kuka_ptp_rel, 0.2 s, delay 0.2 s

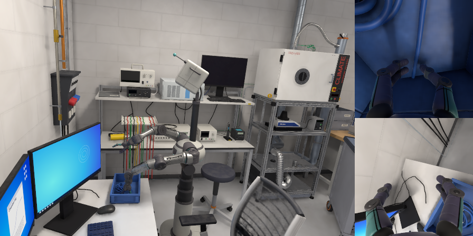R joints 122 -16 30 47 104 50 47, 547 -31 1030, 79 -25 -56, -61 -40 -69, 70, tips 0 -41 96, 8 40 97, -8 40 97. L joints 89 6 23 32 -33 -54 -14, 477 192 764, 10 6 -99, -90 43 -6, 16, tips 0 15 96, 8 -13 97, -8 -13 97. Torso joints 277. Camera 500 1701 1756, -21 -94 -26, -98 20 8

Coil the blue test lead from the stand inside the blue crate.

R: PTP_REL {A1 0.02, A2 0.02, A3 0.00, A4 0.05, A5 -0.01, A6 -0.02, A7 0.02}
R: GRIP(70.2)
L: PTP_REL {A1 -0.32, A2 0.22, A3 0.23, A4 0.03, A5 0.22, A6 0.30, A7 -0.33}
L: GRIP(18.6)
